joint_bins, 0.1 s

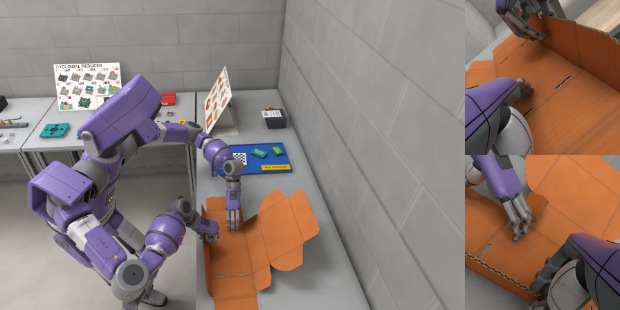R joints 92 25 -89 118 33 -81 72, 428 39 52, -5 -2 -100, 92 38 -5, 11, tips 15 25 124, 23 51 126, 6 52 125, -10 40 66. L joints 61 58 -48 100 86 -60 -47, 459 222 3, 0 6 -100, -31 95 5, 96, tips 15 36 106, 21 -130 107, 5 -130 107, -12 -130 104. Torso joints 419. Base. Camera 756 -667 1093, -24 74 -62, 95 31 0

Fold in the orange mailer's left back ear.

128 128 128 128 128 128 128 0 130 139 121 126 122 124 127 123 124 128 128 128 128 128 128 128 128 128 128 255 128 128 128 128 128 128 128 128 128 128 128 128 128 128 128 128
